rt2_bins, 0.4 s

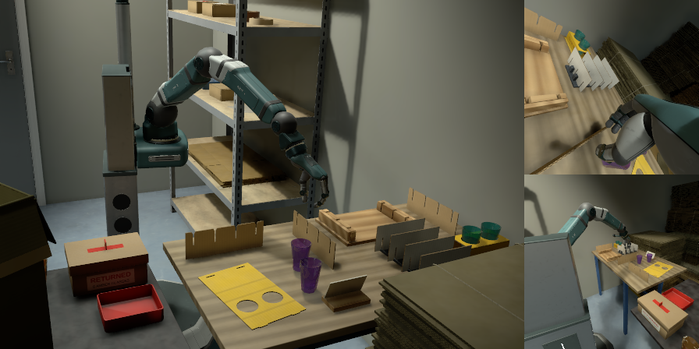R 441 -598 162, -5 -4 -100, 59 -81 0, 32, tips 15 23 124, 21 70 126, 4 70 125. Base. Camera -93 -1954 760, 25 91 -34, 97 -25 4

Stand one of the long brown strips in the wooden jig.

0 126 132 120 92 173 195 169 128 128 128 128 128 128 128 128 128 128 128 128
